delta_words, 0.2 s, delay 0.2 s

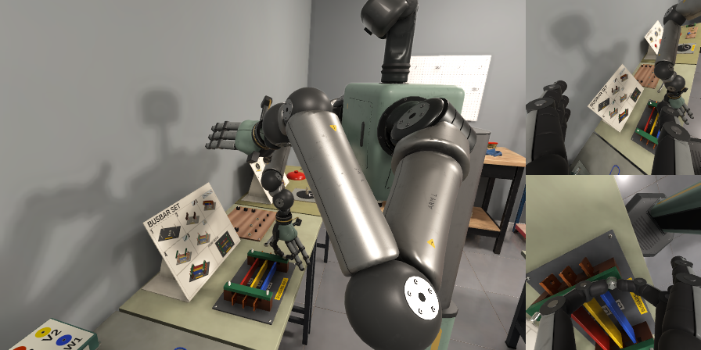R 90 645 992, 6 100 -3, 76 -7 -64, 11, tips 0 -16 129, 23 86 141, 0 12 131, -23 89 140. L -53 166 734, -39 37 84, 88 42 22, 126, tips 0 76 145, 23 -74 147, 0 -74 147, -23 -74 147. Base. Camera 1548, 0 31 95, 100 -1 0

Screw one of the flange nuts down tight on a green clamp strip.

R down 1 near 1 tipaway 1 cw 47 close 11t500503498i500504497m500494497r500502499 L right 0 B500500500
